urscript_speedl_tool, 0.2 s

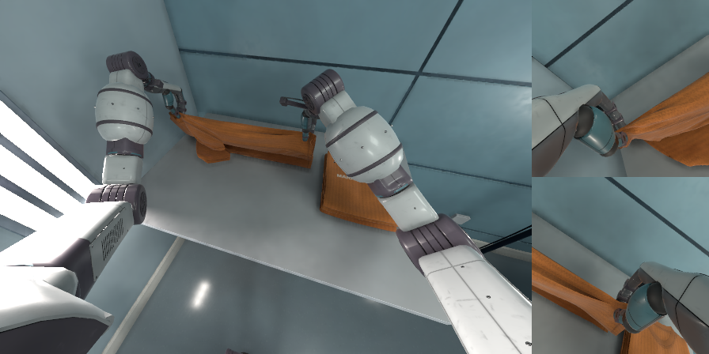R 157 431 592, 0 100 0, 28 0 96, 1, tips 23 51 151, 30 73 154, 6 71 153. L -393 432 762, -1 100 0, -30 0 -96, 2, tips 24 -50 151, 30 -73 154, 6 -72 153. Base. Head 17 49. Camera 624, 0 75 66, 100 0 0

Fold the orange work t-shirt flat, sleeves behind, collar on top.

speedl(in_tool([-0.002, 0.044, -0.088, 0.00, 0.00, 0.00]), a=5) # right
rq_move(255) # right
set_thumb([0.000, 0.000, 0.000]) # right
set_index([0.000, 0.000, 0.000]) # right
set_middle([0.000, 0.000, 0.000]) # right
speedl(in_tool([-0.005, -0.044, -0.084, 0.00, 0.00, 0.00]), a=5) # left
rq_move(255) # left
set_thumb([0.000, 0.000, 0.000]) # left
set_index([0.000, 0.000, 0.000]) # left
set_middle([0.000, 0.000, 0.000]) # left
set_base([0.000, 0.000, 0.00])
set_head([0.00, 0.00])
